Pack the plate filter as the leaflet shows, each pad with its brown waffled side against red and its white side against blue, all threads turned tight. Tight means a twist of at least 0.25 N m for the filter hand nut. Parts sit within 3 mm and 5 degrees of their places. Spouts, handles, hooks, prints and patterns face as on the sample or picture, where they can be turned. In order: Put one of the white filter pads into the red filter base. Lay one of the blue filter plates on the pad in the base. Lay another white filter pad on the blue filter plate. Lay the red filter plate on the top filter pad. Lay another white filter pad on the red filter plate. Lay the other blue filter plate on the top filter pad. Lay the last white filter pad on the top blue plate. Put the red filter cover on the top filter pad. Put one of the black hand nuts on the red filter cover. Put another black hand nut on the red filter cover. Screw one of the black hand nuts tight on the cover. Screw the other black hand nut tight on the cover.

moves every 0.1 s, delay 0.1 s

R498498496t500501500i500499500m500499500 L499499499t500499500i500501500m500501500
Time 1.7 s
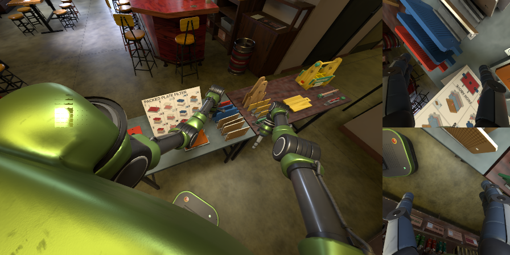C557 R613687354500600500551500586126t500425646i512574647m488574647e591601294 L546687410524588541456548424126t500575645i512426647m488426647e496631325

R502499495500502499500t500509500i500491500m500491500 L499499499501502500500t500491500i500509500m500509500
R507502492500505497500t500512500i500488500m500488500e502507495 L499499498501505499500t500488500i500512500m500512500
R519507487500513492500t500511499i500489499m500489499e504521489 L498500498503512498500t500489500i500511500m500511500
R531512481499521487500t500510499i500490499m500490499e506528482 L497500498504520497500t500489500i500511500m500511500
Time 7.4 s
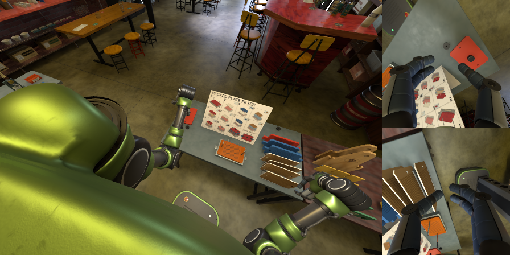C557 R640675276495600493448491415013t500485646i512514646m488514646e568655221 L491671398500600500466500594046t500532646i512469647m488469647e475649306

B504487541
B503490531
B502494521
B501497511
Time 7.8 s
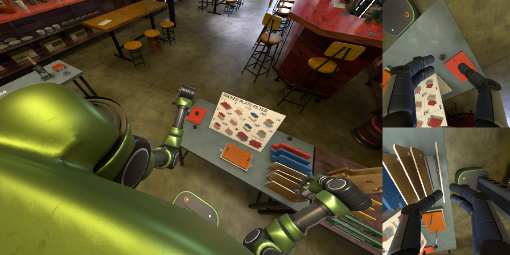C557 R640675276495600493448491415013t500485646i512514646m488514646e569655221 L491671398500600500466500594046t500532646i512469647m488469647e474649305

hold
hold
hold
hold
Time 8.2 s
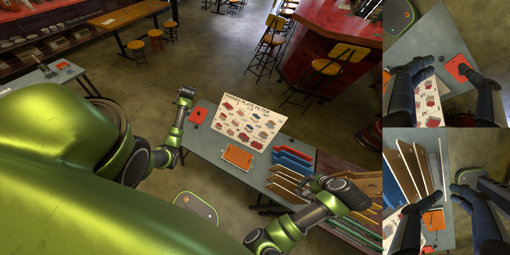C557 R640675276495600493448491415013t500485646i512514646m488514646e570655222 L491671398500600500466500594046t500532646i512469647m488469647e474649305

R500501499
R503505497
R505512495501501499500
R506525494
R506536495500500500500
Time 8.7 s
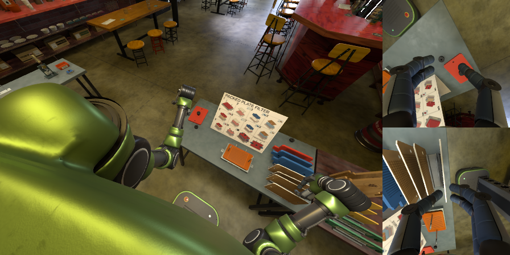C557 R642677276496600493447492415013t500485646i512514646m488514646e568655221 L491671398500600500466500594046t500532646i512469647m488469647e474649305

R504535496
R502528498
R500516499
hold
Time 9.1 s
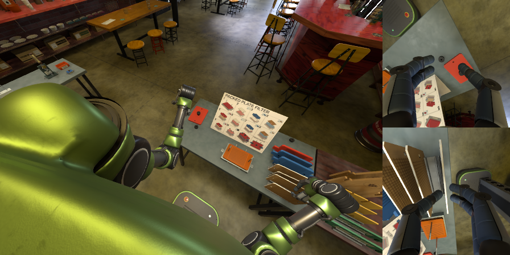C557 R643688275495600493448491415013t500485646i512514646m488514646e567656220 L491671398500600500466500594046t500532646i512469647m488469647e474649305

hold
hold
R499503499
R499508499
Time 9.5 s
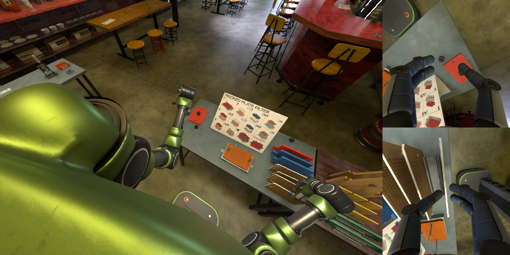C557 R643690275495600493448491415013t500485646i512514646m488514646e566656219 L491671398500600500466500594046t500532646i512469647m488469647e474649305

R500512499
R500513499t500505500i500496500m500496500
R500513499i500495500m500495500
R499512499t500505500i500495500m500495500
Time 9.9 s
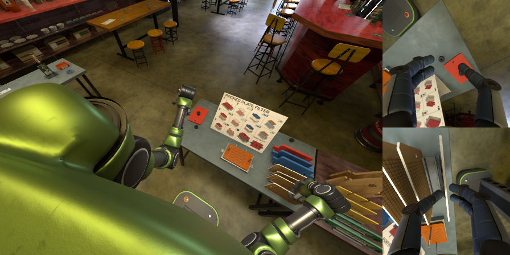C557 R643694275495600493448491415009t500487646i512513647m488513647e565656219 L491671398500600500466500594046t500532646i512469647m488469647e474649305

R499508499t500506500i500495500m500495500
R499504499500501500500t500505500i500495500m500495500
Rt500501500i500499500m500499500
Rt500512494i500491496m500491496
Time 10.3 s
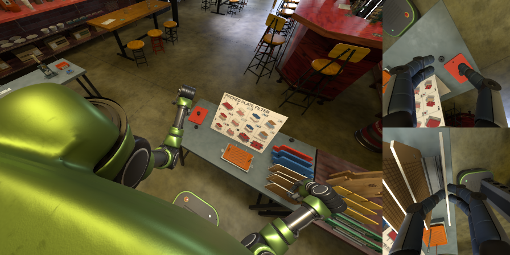C557 R643696275495600493447491416001t500491646i512509647m488509647e565656218 L491671398500600500466500594046t500532646i512469647m488469647e474649305

Rt500523486i500482490m500482490
Rt500530479i500476486m500476486
Rt500528481
Ri500476487m500476487
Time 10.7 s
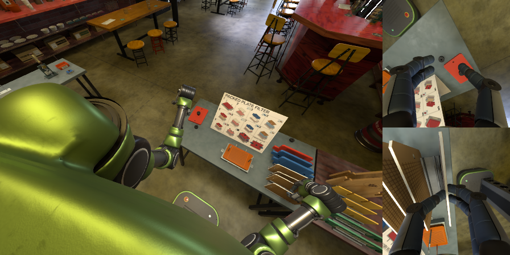C557 R643697275495600493447491416000t500494644i512508646m488508646e565656218 L491671398500600500466500594046t500532646i512469647m488469647e474649305

R499496499
R500491500
R500480500
R500466500
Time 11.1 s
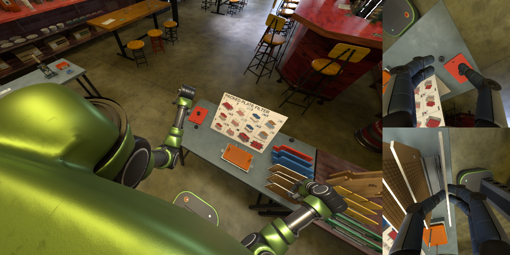C557 R643695275495600493447491416000t500494644i512508646m488508646e565656218 L491671398500600500466500594046t500532646i512469647m488469647e474649305

R500447499
R498430500
R493422505
R485425510502499498500
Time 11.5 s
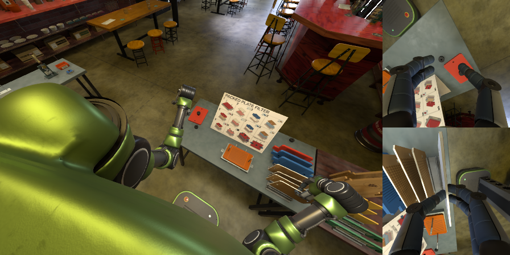C557 R643676275496600493447492416000t500494644i512508646m488508646e569655221 L491671398500600500466500594046t500532646i512469647m488469647e474649305

R477442515510497490500
R471460518519495481500
R466475520525494477500
R463483521526494477500
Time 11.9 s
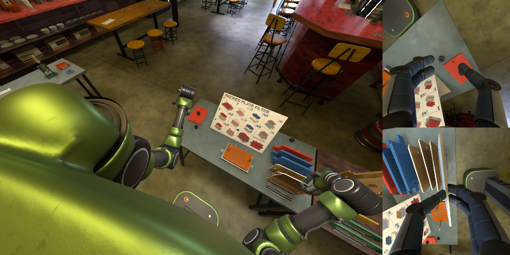C557 R635657281510599507450511414000t500494644i512508646m488508646e568655221 L491671398500600500466500594046t500532646i512469647m488469647e474649304

R464490522525494480500
R465495523524494483500
R467499523523494486500
R467502523522494488500
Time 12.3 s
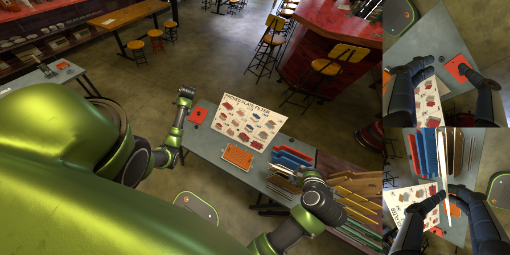C557 R624654290530588537463546419000t500494644i512508646m488508646e549655205 L491671398500600500466500594046t500532646i512469647m488469647e475649305

R468505522521495490500
R467507522521495491500
R468509522521496492500
R468511522520496492500
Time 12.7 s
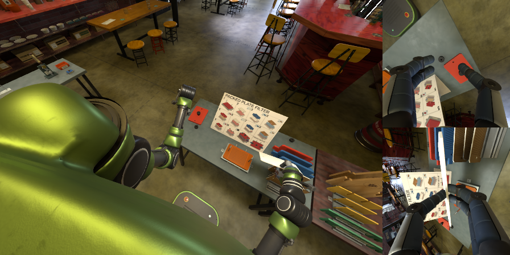C557 R612655298536572559475568432000t500494644i512508646m488508646e538649188 L491671398500600500466500594046t500532646i512469647m488469647e475649305

R469513522520497492500
R469515522520497492500t500527483i500476486m500475486
R469517523520498493500
R469519523520499494500
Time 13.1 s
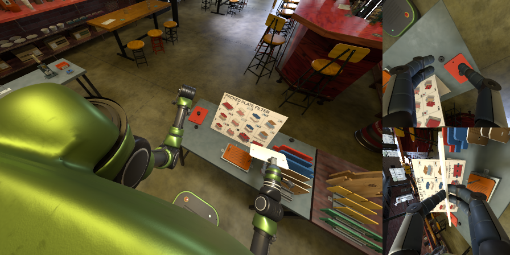C557 R602660307539553575484585449000t500494644i512508646m488508646e542646177 L491671398500600500466500594046t500532646i512469647m488469647e475649305

R470522522519500495500
R470525521519501495500
R471528521518502495500
R472532520518503495500
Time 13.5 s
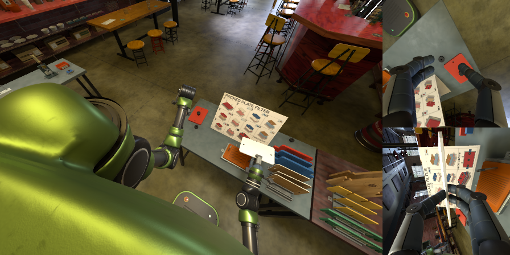C557 R591668315542532585489595470000t500494644i512508646m488508646e553648177 L491671398500600500466500594046t500532646i512469647m488469647e475649305

R474537519516505495500
R476542517514506495500
R482543512509506496500
R489541507
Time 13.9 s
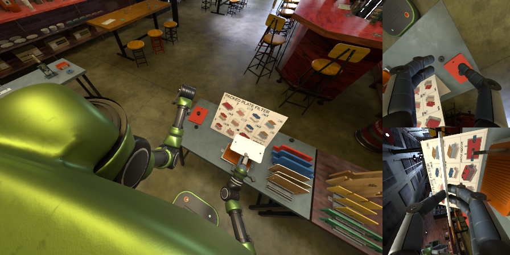C557 R582681321548513587493599488000t500494644i512508646m488508646e561653191 L491671398500600500466500594046t500532646i512469647m488469647e474649305

R495534503501502499500
R498526500
R500517499
R500511498
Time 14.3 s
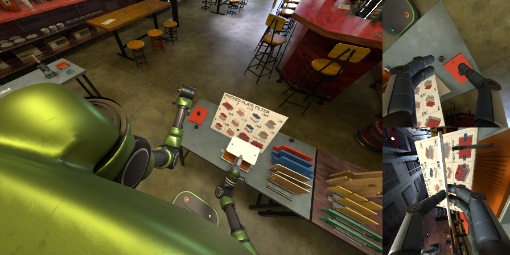C557 R580692322550511586495599491000t500494644i512508646m488508646e561655202 L491671398500600500466500594046t500532646i512469647m488469647e475649305

hold
R500502499
hold
hold
Rt500526484i500475486
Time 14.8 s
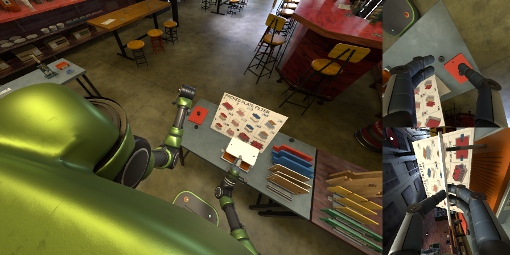C557 R580694323550511586495599491000t500493644i512508646m488508646e561655204 L491671398500600500466500594046t500532646i512469647m488469647e475649305

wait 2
R500501498
R500503498
R500505497500500501500
R500507498
R500508498
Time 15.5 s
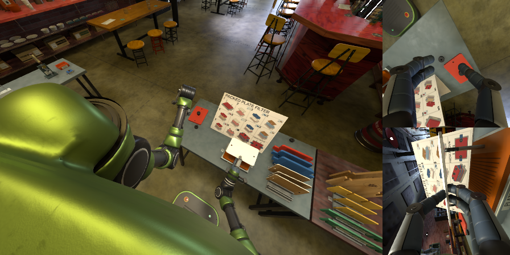C557 R580695322550511586494599490000t500493644i512508646m488508646e561655204 L491671398500600500466500594046t500532646i512469647m488469647e474649305

R500509499
R500507499
R500505499
hold
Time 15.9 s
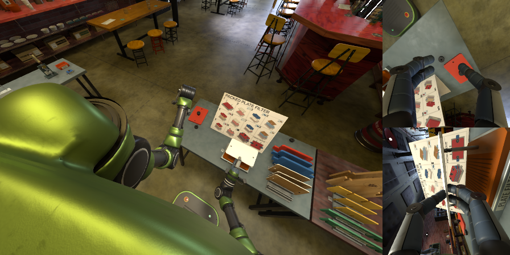C557 R580698322550512586494599490000t500493644i512508646m488508646e561655206 L491671398500600500466500594046t500532646i512469647m488469647e474649305

hold
hold
R500503499498500501500
R500508499496500503500
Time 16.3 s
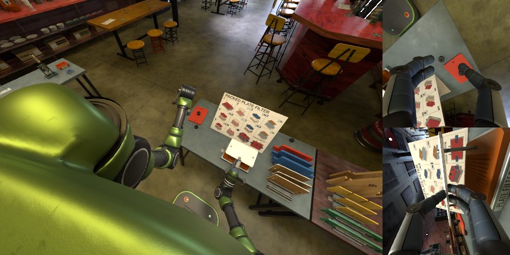C557 R581699322550512586494599490000t500493644i512508646m488508646e561656206 L491671398500600500466500594046t500532646i512469647m488469647e475649305

R500516499493500505500
R500522500490500506500m500474485
R500524500489500507500
R500523500489500507500t500520489i500481490m500480489
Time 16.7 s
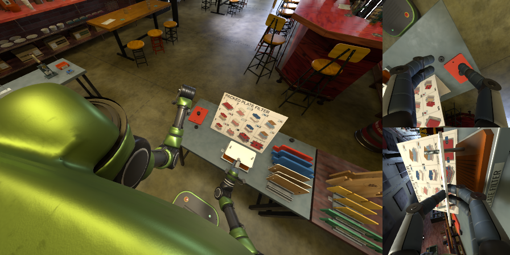C557 R581705322549522584488598481000t500493644i512508646m488508646e561655206 L491671398500600500466500594046t500532646i512469647m488469647e475649305

R500518500491500505500t500507497i500493497m500493497
R500513500494500504500t500499500i500501500m500501500
Rt500498500i500502500m500502500
Rt500498500i500503500m500503500
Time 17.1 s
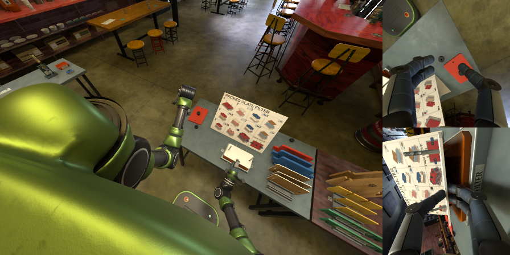C557 R581712322548533581482594472001t500491645i512509646m488509647e561655206 L491671398500600500466500594046t500532646i512469647m488469647e474649305

Rt500497500i500504500m500504500
hold
Ri500502500m500502500
hold
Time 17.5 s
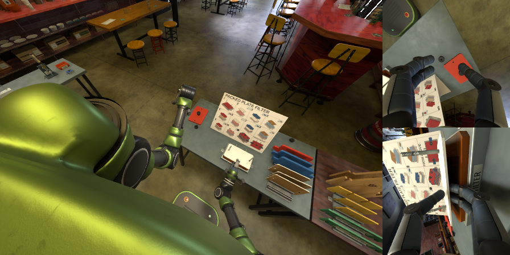C557 R581712322548534581482594471008t500488645i512513647m488513647e561655206 L491671398500600500466500594046t500532646i512469647m488469647e475649305

hold
R499500499
R499501498
R498502496
R497503494t500498500i500501500m500501500
R496505492t500497500i500502500m500502500
R495505490t500497500i500503500m500503500
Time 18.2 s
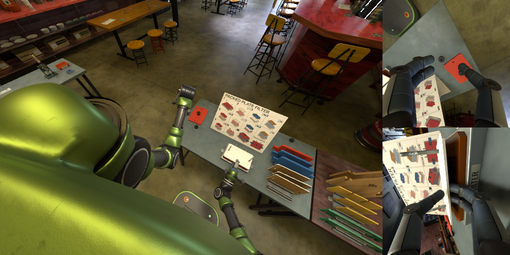C557 R580713322548534581482594471009t500488645i512513646m488513646e561655206 L491671398500600500466500594046t500532646i512469647m488469647e475649305

R494499487t500497500i500504500
R493490484m500503501
R502470485500500501500i500501500
R515450487501499502500i500499500m500499500
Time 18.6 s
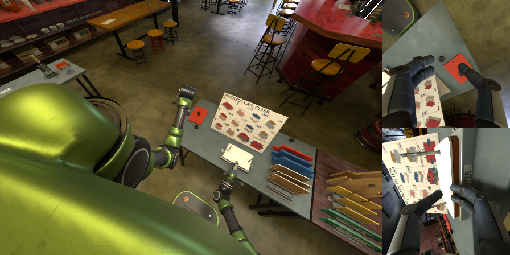C557 R578712317548534581482594471016t500484645i512517646m488516647e563655199 L491671398500600500466500594046t500532646i512469647m488469647e474649305

R531437491500499504500m500499500
R543435493498499505500
R551441495496500504500
R555449496493501504500
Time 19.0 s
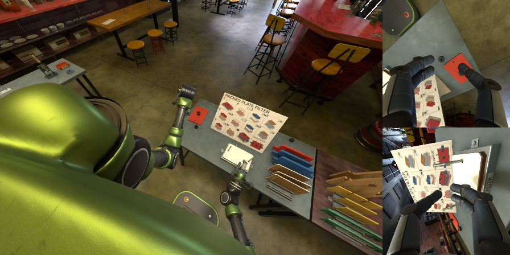C557 R587695315545537581478593470015t500484645i512516646m488516647e561652187 L491671398500600500466500594046t500532646i512469647m488469647e474649305

R557458497490502503500
R558465497488502503500t500497501i500502501m500502500
R560472497486502503500
R560476497485501504500t500498500i500502500
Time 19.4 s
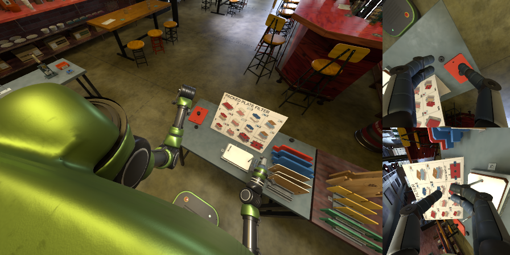C557 R606679315545548576474588460016t500483645i512516646m488516647e549651185 L492671398500600500466500594046t500532646i512469647m488469647e475649305

R560481498483501505500
R561485498482501506500
R562490498480502507500
R562494498479501509500
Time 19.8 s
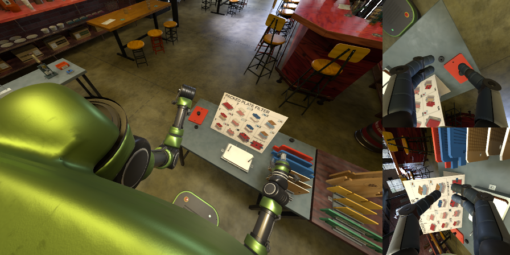C557 R627672315542563565469577444020t500481645i512518646m488517647e548654199 L491671398500600500466500594046t500532646i512469647m488469647e475649305

R560498499476501511500
R559501499474501514500
R557506500472502518500
R554511501470502521500
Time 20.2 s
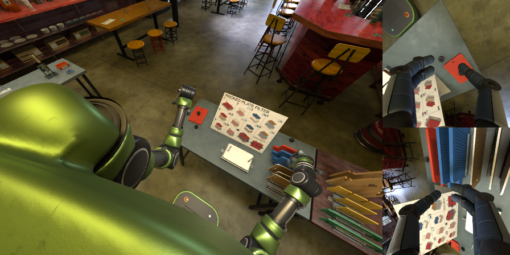C557 R651672315532586540459551424020t500481645i512518646m488518647e569655224 L491671398500600500466500594046t500532646i512469647m488469647e474649305

R547515501469502524500
R539518501469501526500
R528522500474501522500
R517525500482501516500
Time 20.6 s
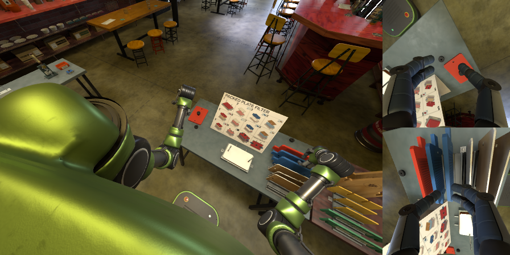C557 R665678315510599509450513414020t500481645i512518646m488518647e588648240 L491671398500600500466500594046t500532646i512469647m488469647e474649305

R508525499490501509500
R502522498
R500516499
R499512499
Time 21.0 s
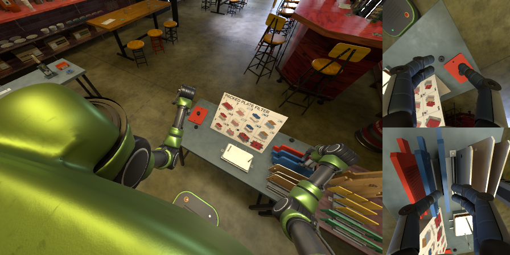C557 R669686315495600492449491415020t500481645i512518646m488518647e598641248 L491671397500600500466500594046t500532646i512469647m488469647e474649304

hold
hold
R499500499
hold
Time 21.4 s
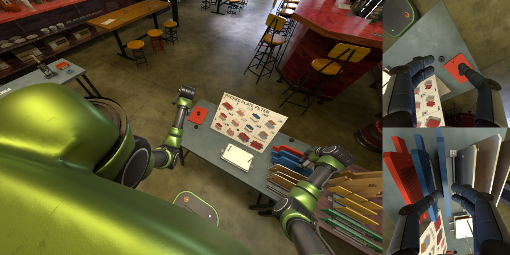C557 R669690315495600492449491415020t500481645i512518646m488518647e598641248 L491671398500600500466500594046t500532646i512469647m488469647e474649305

hold
R499499499
hold
R499503499
R499507499
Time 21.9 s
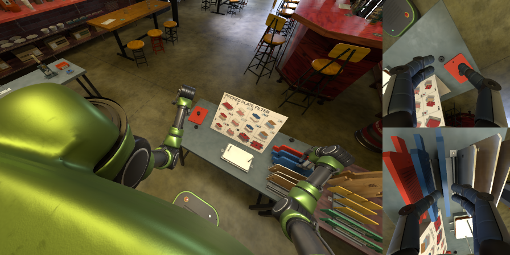C557 R669690315495600492449491415020t500481645i512518646m488518647e598641248 L491671398500600500466500594046t500532646i512469647m488469647e474649305

R499511499500499500500
R499512499t500502500i500498500m500497500
R499514499t500505500i500495500m500494500
R499516499
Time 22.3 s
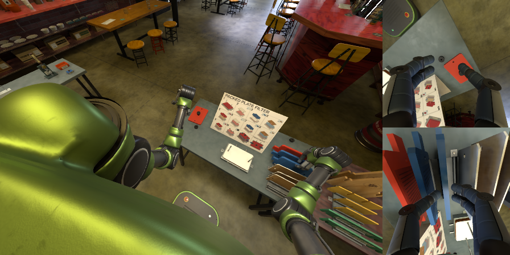C557 R669693315495600492449491414019t500481645i512518646m488517647e597641247 L491671398500600500466500594046t500532646i512469647m488469647e474649305

R499513499t500505500i500495500m500494500
Rt500505500i500495500m500494500
Rt500499500i500495500m500499499
Rt500508496i500494497m500492496
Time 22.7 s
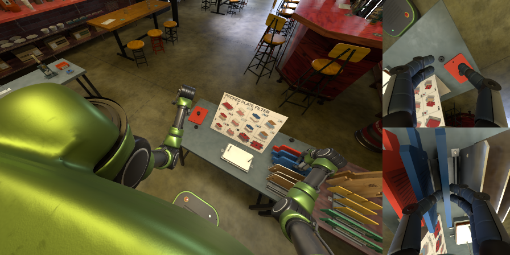C557 R669697315495600492450491414009t500486646i512513647m488512648e597642247 L491671398500600500466500594046t500532646i512469647m488469647e474649305

Rt500520490i500485493m500483492
R500500500t500530482i500478488m500476488
Rt500530482m500476487
Rt500528483i500478488
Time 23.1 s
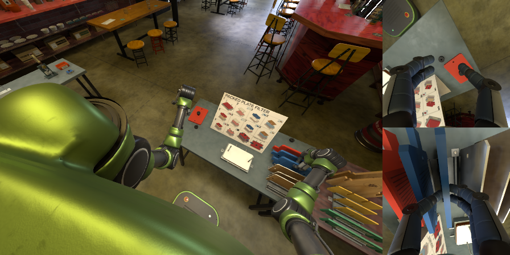C557 R669698315495600492450491414006t500488644i512511646m488510646e597642247 L491671398500600500466500594046t500532646i512469647m488469647e474649305

R499497499m500475487
R499495499
R499488499
R500477499
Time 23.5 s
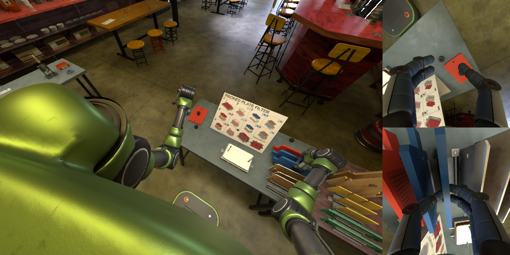C557 R669697315495600492450491414005t500488644i512511646m488510646e597642247 L491671398500600500466500594046t500532646i512469647m488469647e474649305

R500460499
R500441499
R496426500
R487421501
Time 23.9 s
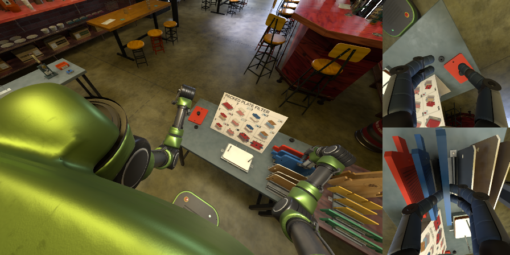C557 R669683315496600492450491414005t500489643i512511646m488511646e598640248 L491671398500600500466500594046t500532646i512469647m488469647e474649305

R477428502500498496500
R468446503501492486500
R460464503501485476500
R456477503499480470500
